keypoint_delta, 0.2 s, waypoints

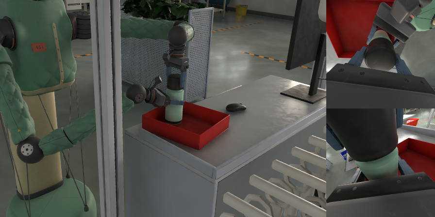R 82 614 1516, 88 26 40, 42 0 -91, 77. L 71 528 1511, 0 100 0, -67 0 75, 77. Camera 726, 1 40 92, 100 -3 0

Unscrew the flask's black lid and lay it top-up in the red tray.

R500500500504499492495500510 L499497500488501468513501532
